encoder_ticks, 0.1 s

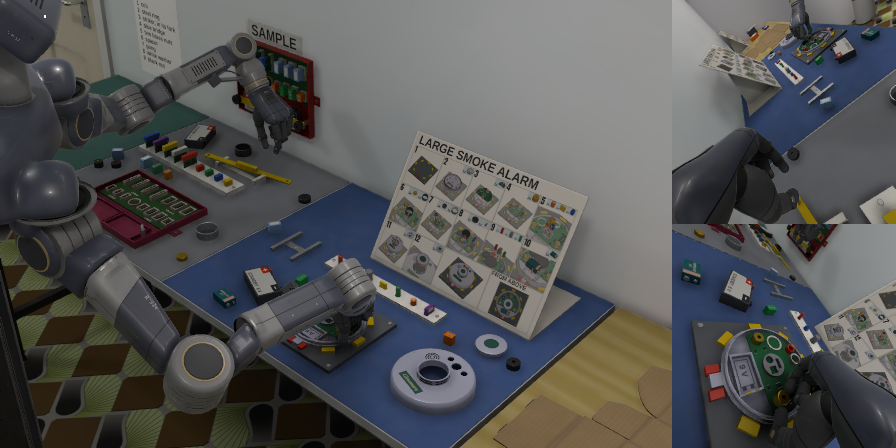R joints 46 63 -81 73 93 -65 -55, 543 -154 21, 1 4 -100, 31 95 4, 9, tips 18 30 106, 18 65 107, 6 43 74, -10 40 66, -21 39 59. L joints 60 72 -52 48 87 -96 -78, 527 455 115, 0 0 -100, -49 87 0, 12, tips 15 -28 124, 15 -65 125, 7 -44 74, -10 -40 66, -21 -39 59. Torso joints 552. Base. Camera 209 -1402 1070, 21 82 -53, 97 -25 -1
2569,2768,1130,2875,3105,1310,1426,9,18,30,106,18,65,107,6,43,74,-10,40,66,-21,39,59,2730,2864,1455,2590,3039,957,1165,12,15,-28,124,15,-65,125,7,-44,74,-10,-40,66,-21,-39,59,552,0,0,2048

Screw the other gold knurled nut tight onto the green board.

2457,2804,1172,2698,3213,1141,1119,9,18,30,106,18,64,107,6,43,74,-10,41,66,-21,39,59,2727,2865,1455,2587,3039,957,1165,12,15,-28,124,15,-65,125,6,-44,73,-10,-40,65,-21,-39,59,551,0,0,2048
